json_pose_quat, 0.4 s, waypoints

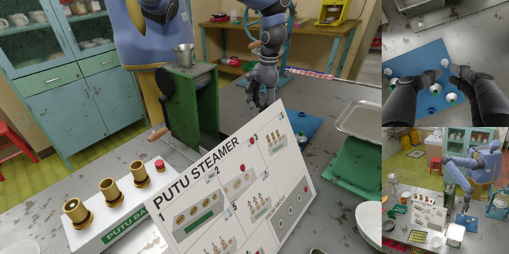R 550 -577 101, -8 3 -100, -55 83 7, 16, tips 0 -20 177, 15 19 178, -15 19 178. Base. Camera 470 -1295 529, -23 77 -59, 97 20 -11
{"arm": {"position": [0.550, -0.577, 0.101], "rotation": [0.036, 0.288, -0.956, -0.026], "gripper": 0.016, "thumb": [0.000, -0.020, 0.177], "index": [0.015, 0.019, 0.178], "middle": [-0.015, 0.019, 0.178]}, "base": [0.000, 0.000, 0.000]}

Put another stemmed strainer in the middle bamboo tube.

{"arm": {"position": [0.549, -0.576, 0.084], "rotation": [0.032, 0.287, -0.957, -0.028], "gripper": 0.017, "middle": [-0.015, 0.018, 0.178]}, "base": [0.000, 0.000, 0.001]}
